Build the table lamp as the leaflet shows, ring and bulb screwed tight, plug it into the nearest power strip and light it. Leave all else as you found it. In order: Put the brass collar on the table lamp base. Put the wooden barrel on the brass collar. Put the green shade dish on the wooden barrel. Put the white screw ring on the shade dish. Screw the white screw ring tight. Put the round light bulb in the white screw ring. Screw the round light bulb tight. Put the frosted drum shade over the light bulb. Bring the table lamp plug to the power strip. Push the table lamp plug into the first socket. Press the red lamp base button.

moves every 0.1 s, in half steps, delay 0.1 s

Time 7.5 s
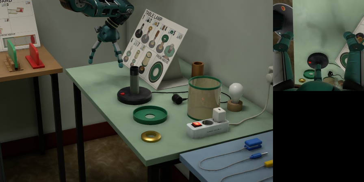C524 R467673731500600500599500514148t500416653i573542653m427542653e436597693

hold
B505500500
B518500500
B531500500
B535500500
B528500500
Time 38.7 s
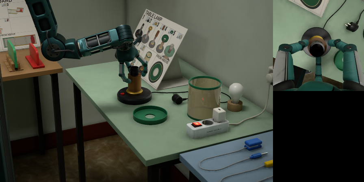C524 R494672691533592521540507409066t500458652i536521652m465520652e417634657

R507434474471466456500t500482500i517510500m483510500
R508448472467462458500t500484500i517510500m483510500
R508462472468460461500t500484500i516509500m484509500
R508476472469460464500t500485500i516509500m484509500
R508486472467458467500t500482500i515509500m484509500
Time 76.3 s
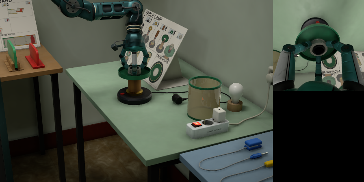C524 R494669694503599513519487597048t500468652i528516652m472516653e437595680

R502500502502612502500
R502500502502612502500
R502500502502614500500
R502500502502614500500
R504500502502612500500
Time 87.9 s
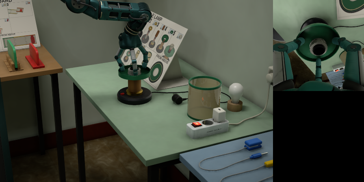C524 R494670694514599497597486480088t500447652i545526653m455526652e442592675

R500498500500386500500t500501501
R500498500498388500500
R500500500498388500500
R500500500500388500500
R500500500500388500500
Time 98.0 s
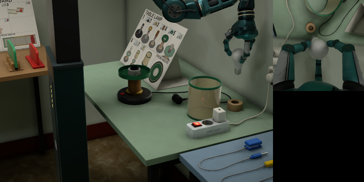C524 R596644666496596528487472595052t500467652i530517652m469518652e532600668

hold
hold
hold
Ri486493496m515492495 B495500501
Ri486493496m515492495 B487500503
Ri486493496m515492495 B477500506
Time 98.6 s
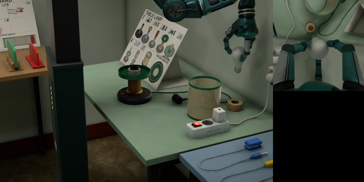C524 R595644665495596528487472595052t500467652i530517652m469518652e530600667

Ri486493496m516492495 B469500508
Ri486493496 B460499511
Ri486494496m516492495 B453499513
Ri485494496m516492495 B446499512
Ri485494496m516492495 B441499511
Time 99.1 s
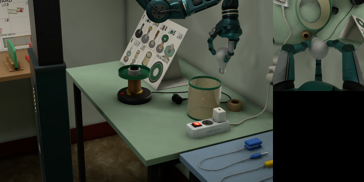C524 R577644664495596528485472595053t500467652i530517652m469518652e513600664

Ri485494496m516492495 B437499513
Ri485494495m516492495 B434499513
Ri485494495m516492495 B432499513
Ri485494495m516492495 B431499514
Ri485494495m516492495 B432499514
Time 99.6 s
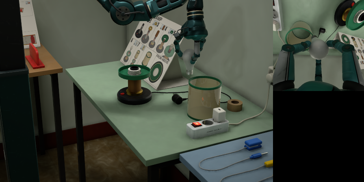C524 R540644659493596527480472594052t500467652i530517652m469518652e473600654

Ri485494495m516492495 B434499513
Ri485494495m516492495 B438499512
Ri485494495m516492495 B443499511
Ri485494495m516492495 B449499510
Ri485494495m516492495 B455500508
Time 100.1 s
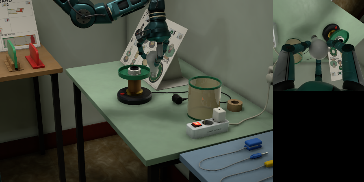C524 R507644652492596527475472593052t500467652i530517652m469518652e442600645

Ri485494495m516492495 B463500506
Ri485494495m516492495 B472500506
Ri485494495m516492495 B481500505
Ri485494495m516492495 B489500502
Ri485495495m516492495
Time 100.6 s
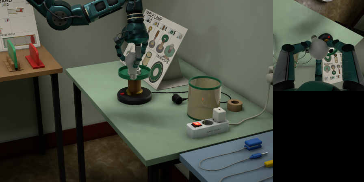C524 R491644648492596527473472592052t500467652i530517652m469518652e428600641

Ri485495495m516492495
Ri485495495m516492495
Ri485495495m516492495
Ri485495496m516492495
Ri485495496m516492495
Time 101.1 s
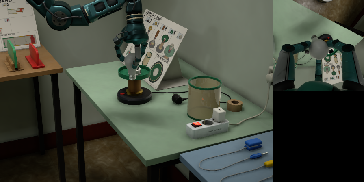C524 R492644649491596527473472592052t500467652i530517652m469518652e429600641

Ri485495496m516492495
Ri485495495m516492495
Ri485495495m516492495
Ri485495495m516492494
R499500508500492500500i485495496m516493495
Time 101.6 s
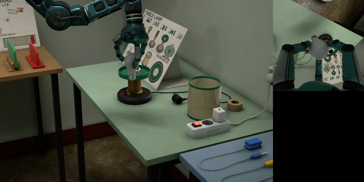C524 R492644648491596527473472592052t500467652i530517652m469518652e429600641

R502498524500476500500t500510497i485495496m516493495
R505498543500460500500i485495495m516493495
R505498559500446500500i485495495m516493494
R506500566502440499500i485495495m516493494
R506498569502438499500i485495495m516493494
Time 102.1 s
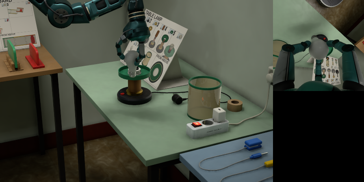C524 R493644659482596522443472577052t500467652i530517652m469518652e430598646

R505498567502438499500i485495495m516493495
R505498567502438499500i485495495m516493495
R505498567500438500500i485495495m516493495
R506498569500438500500i485495495m516493495
R506500569502438499500i485495495m516493495
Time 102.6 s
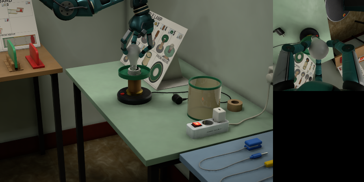C524 R494643677472596509410471532052t500467652i530517652m469518652e433592656

R505502570502438499500i485495495m516493495
R504504563502444499500i485495496m516493495
R503506550502456499500i485496496m516493495
R502506533502472499500i485496496m516493495
R502502514502488499500i485495495m516493495
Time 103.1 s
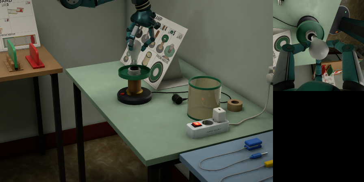C524 R495645693472596494406471484053t500467652i530517652m469518652e435585664

Ri484495495m516493495
Ri484496495m516493495
Ri485496495m516493495
Ri485496495m516493495
R500502500i485496495m516493495
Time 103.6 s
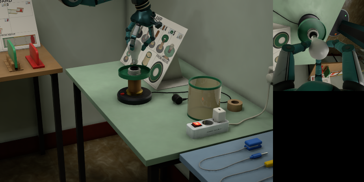C524 R495645694472596494406472481052t500467652i530517652m469518652e435585664

R498508501498500501500i485496496m516493495
R497516503497500503500i485496496m516493495
R498520504i485496496m516493495
R500520503i484496496m516493495
R498520501i484496496m516493495
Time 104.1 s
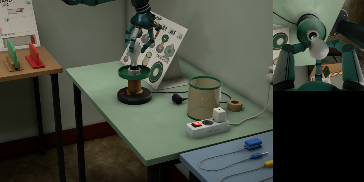C524 R495648694471595493406470481053t500467652i530517652m469518652e436583665

R500518500i484496496m516493495
R500510500i484496495m516493495
Ri484496495m517493494
Ri484496495m517493494
Ri484496495m516493495
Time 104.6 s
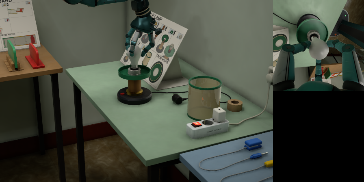C524 R495651694471596493406471481053t500467652i530517652m469518652e436583665

Ri484496495m516493495
Ri484496495m516493495
R497502500i484496495m516493494
Ri484496495m516493494
Ri484496496m516493495
Rt500510497i485496496m516493495
Ri485496495m516493495
Ri484496495m516493495
R497502500498510501500i484496495m516493495
R499502498498528501500i485496496m516493495
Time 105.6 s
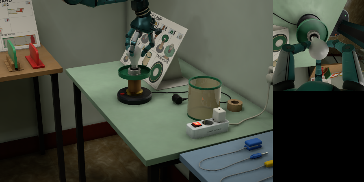C524 R495651694471596494406470484053t500467652i530517652m469518652e436583665

R497504497500550500500i485496496m516493495
R496504495500570500500i484496496m516493495
R496504495500584500500i484496496m516493495
R496504495498594501500i485496496m516493495
R493504495498600501500i485496496m516493495
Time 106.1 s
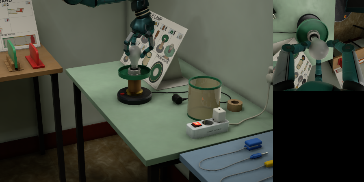C524 R495652694474596513416470546052t500467652i530517652m469518652e437583665

R493504495498600501500i485496496m516493495
R492504497498600501500i485496496m516493495
R492504497498600501500i485496496m516493495
R492504499498600501500i485496496m516493495
R492504499498602501500i485496496m516493495
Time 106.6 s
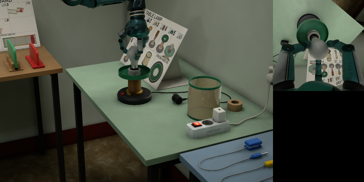C524 R494652694496596529488471595052t500467652i530517652m469518652e436584664

R492504499500602503500i485496496m516493495
R491504502500600503500i485497496m516493495
R491504502498586501500i485497496m517493495
R493502501498564501500i484497496m517493495
R494502500500540503500t500509498i484497496m517493495
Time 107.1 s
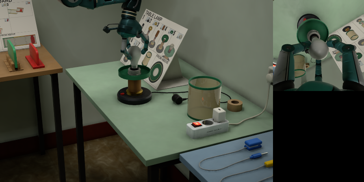C524 R494652694519596523562471573053t500467652i530517652m469518652e435585664

R494504500501518502500i484497496m517493495
Ri484497496m517493495
Ri484497496m517493495
R496502498500500503500i484497496m517493495
Ri484497495m517493494
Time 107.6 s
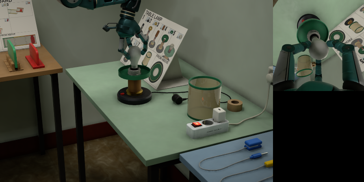C524 R494652694520596522567470568053t500467652i530517652m469518652e435586664

Ri484497495m517493494
Rt500504499i492498498m509496498
Rt500501500i500500501m500500501
R496500501t500499500i501500500m499500500
R497500500t500498500i501501500m499501500
R499500498500490500500t500497500i502501500m499500500
R502500499497472500500t500497500i503501500m499501500
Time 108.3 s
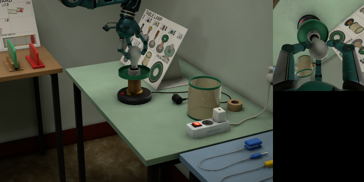C524 R493652694519596522567471568057t500465653i532518652m466520653e435586664

R503500500497450500500t500494500i504502500m497502500
R504498502499428498500m496502500
R504500499499414498500
R504500499498404501500m501500500
R503498500498400501500
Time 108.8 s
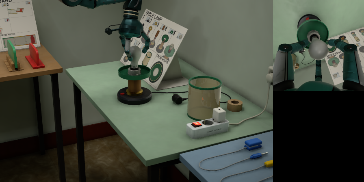C524 R493652694504596528515472595067t500459653i536521653m462522653e436584665

R504498502499400498500
R503500503499400498500
R503500503499398498500
R501500502499398498500
R501500502500400497500
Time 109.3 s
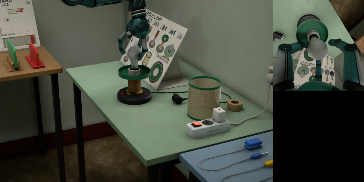C524 R494652694480596518430473566066t500459653i536521653m464521653e435585665

R501500502500400497500
R500500503500398497500
R500500503500412497500
R500502500502434499500
R500500500502460499500
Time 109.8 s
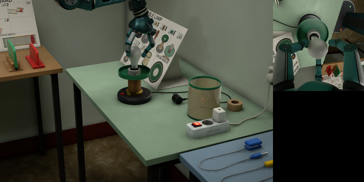C524 R494652695475597496404475487066t500459653i536521653m464521653e433588664

R500500500502484499500
R500500500
hold
hold
Rt500505500i496497500m505497500
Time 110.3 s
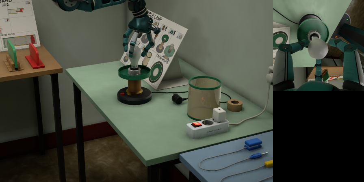C524 R494652694476597494406475475066t500459653i536521653m464521653e432589664

R502500499m509495500
R502502499t500505500i496497500m505497500
R503502500500504500500t500501500i495497500m505497500
R502500499500520500500m500500499
R500500497500542500500t500503499i497498499m504497498
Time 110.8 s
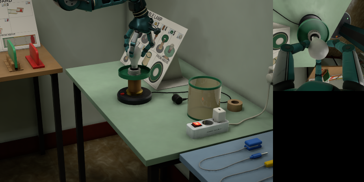C524 R494652694476597495405475482056t500463653i531518653m469518653e433588664

R500502497500568500500t500508498i492496497m510494497
R500500497500588500500t500512497i488493496m516491495
R500500497499600498500t500512496i487492495m516490494
R497500497497608500500t500512497
R497500497500612500500t500511497
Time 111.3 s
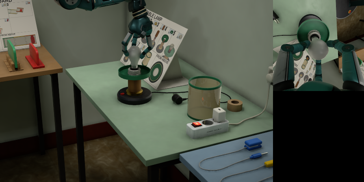C524 R494652694480597515423476558053t500465652i530517652m470517652e434587665

R497500497500612500500m515491495
R496500495498612501500
R496500498498612501500
R496500498498612501500
R496500498498612501500
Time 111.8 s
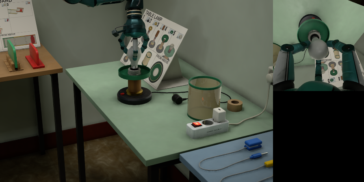C524 R494652694504597524514476596053t500465652i530517652m470518652e437582667

R496500498501612502500
R494500500501612502500
R494500500500612503500
R496500501500612503500
R496500501501612502500
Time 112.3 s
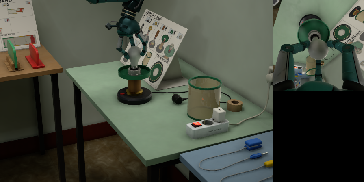C524 R494653694523597508591476534053t500465652i530517652m470517652e439578667

R496500501500612500500
R497500503500612500500
R497500503503612500500
R500500503503612500500
R500500503502612499500
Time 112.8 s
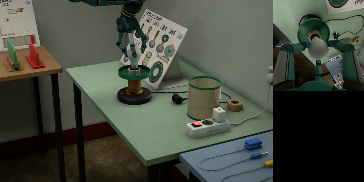C524 R494653694518597483574475438053t500465652i530517652m470517652e438581664

R500500503502612499500
R500500503502614499500
R501500502502614499500i486493496m515491495
R501500502500612497500i486493496
R503500500500612497500i486493496
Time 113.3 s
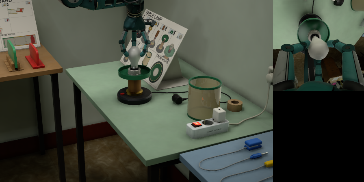C524 R494653694494597475481475405053t500465652i530517652m470517652e435586663

R503500500500608497500i486493496
R503500500500586497500i486493496
R503500500500560497500i486493496
R501500502500532497500i486493496
Ri486494496m515491495
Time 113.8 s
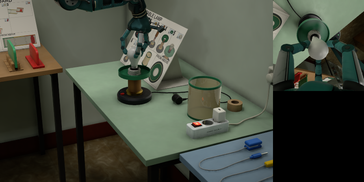C524 R494653694480597485426475438053t500465652i530517652m470517652e434588663

Ri486494496m515491495
Ri486494496
Ri486494496m515491495
Ri486494496m515491495
R500498500t500506499i493497498m508495498
Rt500499500i499500500m501500500
R500496500i501500500m499500500
Rt500499500i501501500m499501500
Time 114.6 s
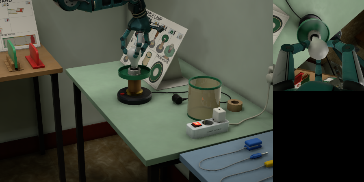C524 R494653694481597485425475439054t500464653i531518652m470518653e433589663

R501496502502488499500t500498500i502501500m498501500
R500496503500468497500t500498500i502501500m498501500
R498498501499444498500t500496500i504502500m496502500
R496500501500422500500
R497500500500406500500i502501500
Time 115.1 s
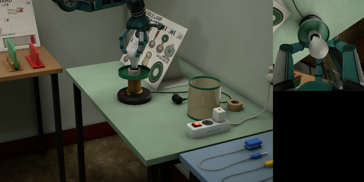C524 R494652695487597479447476419063t500460653i534520653m466520653e433589663

R497500500500396500500
R498500501500390500500
R497500500500388500500
R497500497498388501500
R499500498498388501500
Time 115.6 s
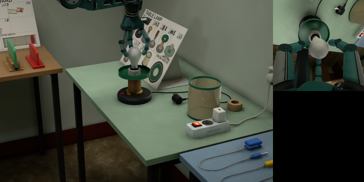C524 R494652695511597478541475412066t500459653i536521653m465520653e436585663

R499500498500388500500
R497498497500388500500
R499500496498390501500
R500500497498390501500
R500498497500388500500
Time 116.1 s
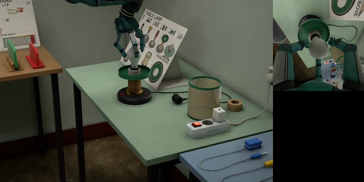C524 R494652694525597499597475493066t500459653i536521653m464521653e438580665

R500500497500388500500
R502500499499388498500
R502498499497388500500
R500500500497388500500
R501500502500388500500
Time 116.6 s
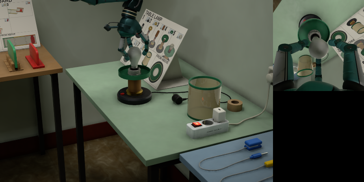C524 R494652694514597521552475582066t500459653i536521653m464521653e437581667

R503500500500388500500
R503500500499388498500
R501500502499388498500
R501500502499388498500
R503500503499390498500
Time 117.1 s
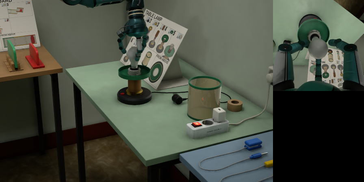C524 R494652694488597522453475585066t500459653i536521653m464521653e434585666

R503502503499390498500
R503500503500388500500
R501500502500388500500
R498500501500402497500
R500500500500428497500
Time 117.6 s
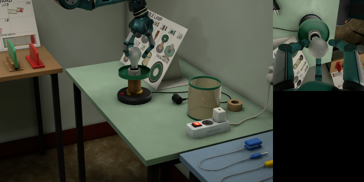C524 R494652695476597500403476502066t500459653i536521653m464521653e432589664

R500500500500456500500
R500500500501482502500
hold
R500500500500500500500
hold
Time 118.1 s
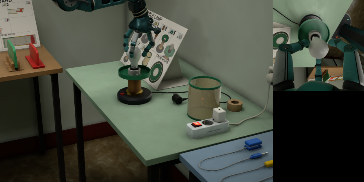C524 R495652695477597494406476475066t500459653i536521653m464521653e432589663

Rt500505500i495497500m505497500
R499502498
R499504498t500506500m505497500
R499504498t500506500i495497500m505497500
R499504498500512500500t500502499i497498499m503498499
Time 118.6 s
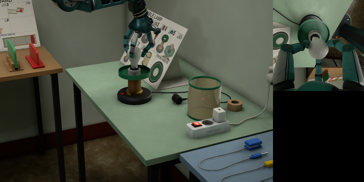C524 R494652694477597494406476475056t500464653i532518653m469518653e432589663

R499504498500532500500t500506498i492495497m509495497
R499504498498556501500t500510497i487493496m514492495
R499502496498578501500t500512496i485492495m515491494
R499502496500594500500t500511497
R497502497500606500500
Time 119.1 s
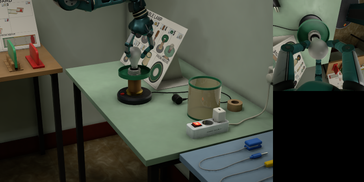C524 R494653694477597508408476531053t500465652i530517652m470517652e433588664

R496502495500612500500
R496502495498612501500
R496502498498612501500
R496502498498612501500
R495502497500612500500
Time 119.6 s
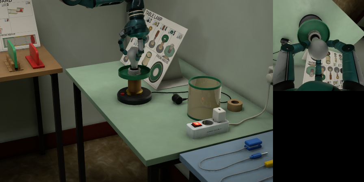C524 R494653694496597524483476596053t500465652i530517652m470517652e436583667

R494502500501612502500
R494502500501612502500
R494502500501612502500
R496502501501610502500
R496502501500612503500
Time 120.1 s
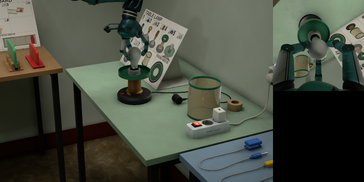C524 R494653694520597515575475561053t500466652i530517652m470517652e438579667

R496502501501612502500
R497502503501612502500
R497502503501612502500
R497502503502612499500
R500502503502612499500
